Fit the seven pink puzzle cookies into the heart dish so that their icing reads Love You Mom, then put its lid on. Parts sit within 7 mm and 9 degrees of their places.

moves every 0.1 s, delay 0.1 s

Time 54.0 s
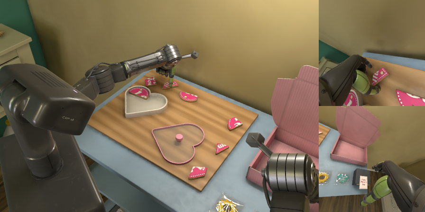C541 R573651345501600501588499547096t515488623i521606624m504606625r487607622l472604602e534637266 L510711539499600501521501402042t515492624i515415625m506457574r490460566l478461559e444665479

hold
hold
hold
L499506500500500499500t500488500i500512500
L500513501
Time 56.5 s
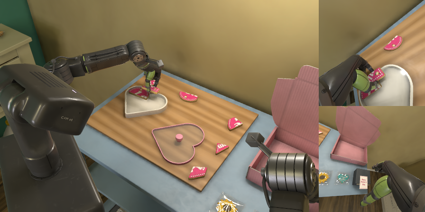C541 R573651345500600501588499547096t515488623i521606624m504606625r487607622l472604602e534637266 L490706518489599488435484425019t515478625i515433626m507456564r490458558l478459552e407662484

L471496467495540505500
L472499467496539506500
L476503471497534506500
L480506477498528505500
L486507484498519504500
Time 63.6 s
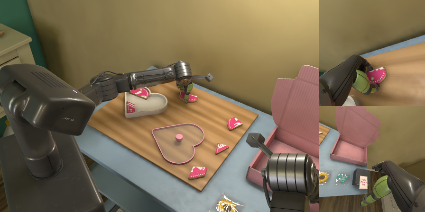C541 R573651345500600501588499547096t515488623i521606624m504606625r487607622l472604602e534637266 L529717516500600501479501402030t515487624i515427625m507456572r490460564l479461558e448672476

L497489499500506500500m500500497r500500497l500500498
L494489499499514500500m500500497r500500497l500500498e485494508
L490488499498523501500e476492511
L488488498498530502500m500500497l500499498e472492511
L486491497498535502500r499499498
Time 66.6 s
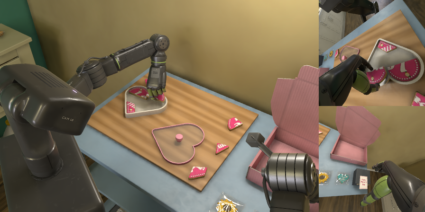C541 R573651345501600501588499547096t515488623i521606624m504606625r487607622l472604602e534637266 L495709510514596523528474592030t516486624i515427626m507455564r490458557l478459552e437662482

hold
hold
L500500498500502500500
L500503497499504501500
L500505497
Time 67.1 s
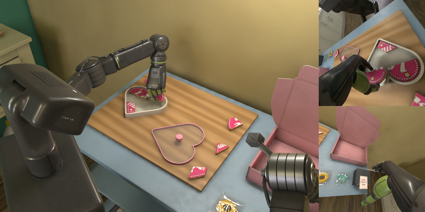C541 R573651345501600501588499547096t515488623i521606624m504606625r487607622l472604602e534637266 L495709510514596523529474592030t516486624i515427626m507455564r490458557l478459552e437661482

L500506498
L499507499
L499506499
L499504499
L499502499
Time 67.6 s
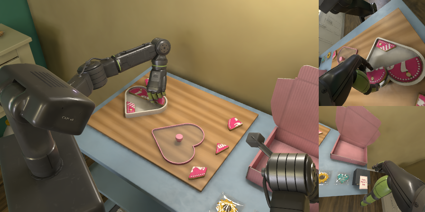C541 R573651345500600501588499547096t515488623i521606624m504606625r487607622l472604602e534637266 L495713509513597522532475592030t516486624i515427626m507455564r490458557l478459552e438663481

hold
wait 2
L499500500t500496500i501504500
Lt500501500i500501500
L500499500t500502500i500498500
L500498501t500504500i500496500
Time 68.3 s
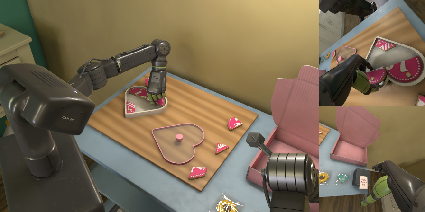C541 R573651345501600501588499547096t515488623i521606624m504606625r487607622l472604602e534637266 L495714509514597522532475592031t515486624i515426626m507455564r490458557l478459552e438663481

L501498504t500506500i500490500m500501502r500500502l500501502
L501498506t500503500m500501505l501502503
L502499506m500500506r500502506l500502505
L501499505t500499500m500500506
Lt500499500m500500505r500500503l500500503
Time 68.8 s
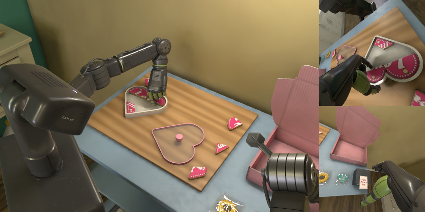C541 R573651345501600501588499547096t515488623i521606624m504606625r487607622l472604602e534637266 L496714512513597522532475592040t515491624i515417626m507456569r490458560l479461555e441662481

Lr500500502
L499499500r500500502l501500502
hold
Lm500500501r500500502
L499498499t500501500i500499500l500500501
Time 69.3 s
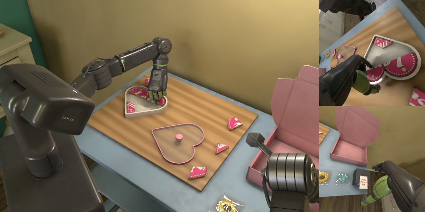C541 R573651345501600501588499547096t515488623i521606624m504606625r487607622l472604602e534637266 L496714513513597522532475591039t515490624i515416626m507456573r490459565l479461559e442662480

L499494499
L500489497
L505487491500496500500
L512487484499492501500
L521488474498487501500
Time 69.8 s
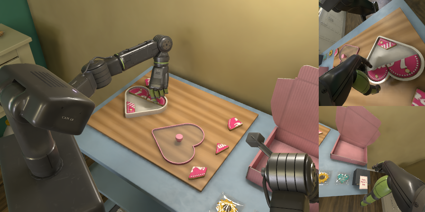C541 R573651345501600501588499547096t515488623i521606624m504606625r487607622l472604602e534637266 L498710510512597522528475593040t515491624i515415626m507456574r490459566l479461560e442661481

L529489466497482501500
L533492460496479501500
L536496457495477501500
L536498456495477501500e512507493
L536499456495477500500e511508493
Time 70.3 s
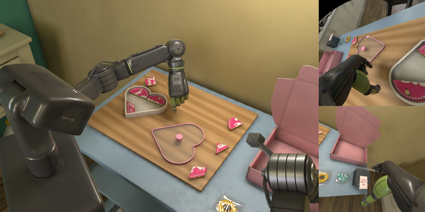C541 R573651345500600501588499547096t515488623i521606624m504606625r487607622l472604602e534637266 L515707490503598518492482598040t515491624i515415626m507456574r490459566l479461560e448664478

L536500456495476499500e511510493
L536500456495476499500e511510492
L535499457496476499500e512508492
L536500457496476498500e512509491
L536503457495477498500e513510489
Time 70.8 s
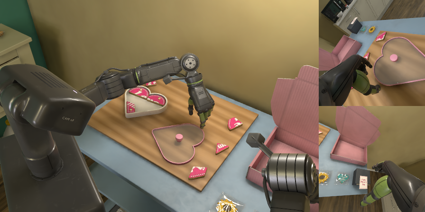C541 R573651345500600501588499547096t515488623i521606624m504606625r487607622l472604602e534637266 L536707465498600510449491586040t515491624i515415626m507456574r490459566l479461560e454668474

L534506459495477497500
L530509463497479497500
L523511470498484498500
L515509480498489498500
L508507489499494498500
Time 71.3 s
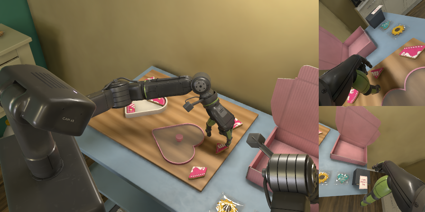C541 R573651344500600501588499547096t515488623i521606624m504606625r487607622l472604602e534637266 L552711444500600502422499562040t515491624i515415626m507456574r490459566l479461560e461674468

L503503496500497499500
hold
hold
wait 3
L498499501
hold
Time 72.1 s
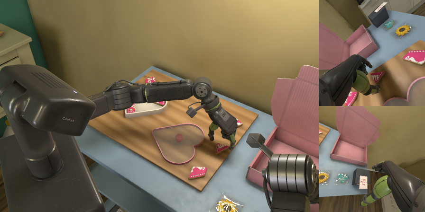C541 R573651344500600501588499547096t515488623i521606624m504606625r487607622l472604602e534637266 L554712443501600502419500559040t515491624i515415626m507456574r490459566l479461560e462675467

hold
hold
L499507501t500488500i500511500
L498514501499500500500
L498512500t500489500i500511500
L499506500t500491500i500514500
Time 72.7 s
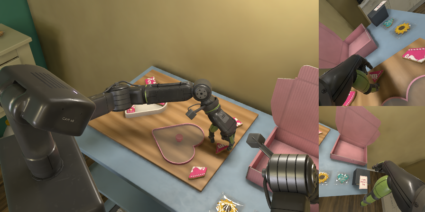C541 R573651344500600501588499547096t515488623i521606624m504606625r487607622l472604602e534637266 L554716443501600501419500559028t515483624i515423626m507456574r490459566l479461560e461677466

L499502500t500491500i500509500
Lt500491500i500508499
Lt500499499
Lt500496498i501509497m500500497r500500497l500500498
Ll501500497
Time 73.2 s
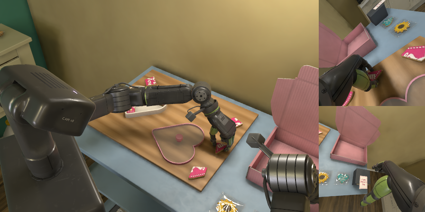C541 R573651344500600501588499547096t515488623i521606624m504606625r487607622l472604602e534637266 L554718443501600501419500559017t515476625i514432626m507456574r490459566l479461560e461678466

Lt501491498i502510498m500500497r500500497
L499495500t501489499i501508499m500500497r500500497l501499497
L498491501
L492487505501495500500t501491498m500500497r500500497l500500498
L485485510502490501500t501492498i501509498m500500497r500500497l500500498
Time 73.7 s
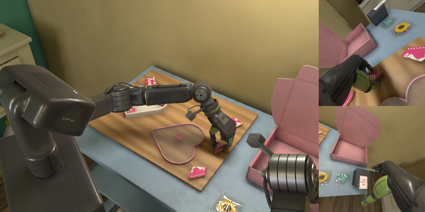C541 R573651344500600501588499547096t515488623i521606624m504606625r487607622l472604602e534637266 L554716443501600501419500559017t515477625i515433626m507456570r490459562l479460555e461677466

L476484517502483502500
L468484522503476503500m500500497r500499498l500499498
L460487528503470504500
L456491531503466506500e463489519
L453493534502463507500r499499499l500499499
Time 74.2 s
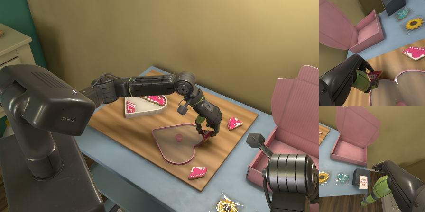C541 R573651344500600501588499547096t515488623i521606624m504606625r487607622l472604602e534637266 L539709453496600505403495525017t515477624i515434626m507456566r490459558l479460553e446674476

L452494535502462507500
L451495536501462507500
L451495537500461508500
L450495538499461508500
L450496537498461508500
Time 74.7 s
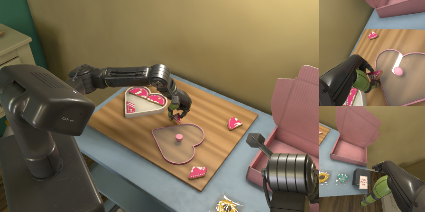C541 R573651344500600501588499547096t515488623i521606624m504606625r487607622l472604602e534637266 L515706471483599500409484462017t515477624i515434626m507456565r490458557l478459552e427668483

L449499537496461507500
L451501537496462506500
L456505532496467506500e476490501
L464508525496473505500
L476508517497482503500
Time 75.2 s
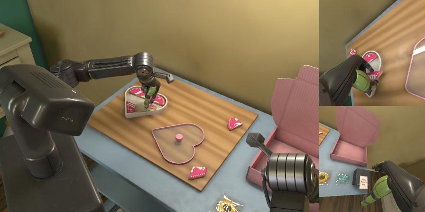C541 R573651345500600501588499547096t515488623i521606624m504606625r487607622l472604602e534637266 L486706492479595477464471411017t515477624i515434626m507456565r490458557l478459552e411663484

L486506510499490501500
L494503504
L498500500500499501500
hold
hold
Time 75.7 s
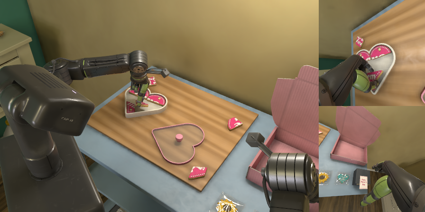C541 R573651345501600501588499547096t515488623i521606624m504606625r487607622l472604602e534637266 L479709498481594471483468407017t515477624i515434626m507456565r490458557l478459552e407662484

hold
hold
L500499498
L501499498
hold
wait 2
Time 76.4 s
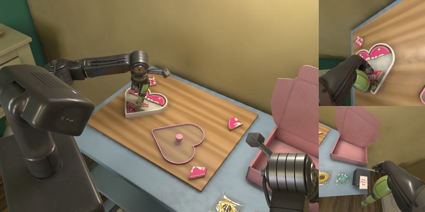C541 R573651345501600501588499547096t515488623i521606624m504606625r487607622l472604602e534637266 L480709497480594471483468407017t515477624i515434626m507456565r490458557l478459552e407663484

L499503499
L499507499501501499500
L499509499
L499508499
L499505500
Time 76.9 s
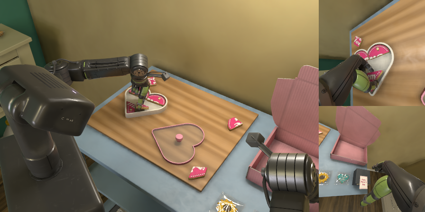C541 R573651345501600501588499547096t515488623i521606624m504606625r487607622l472604602e534637266 L480713497481594472482468407017t515477624i515434626m507456565r490458557l478459552e407663484

L499503500
hold
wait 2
L500499499t500496499i501505499
L500500499t500499500i500501500
L499499498t500502500i500498500
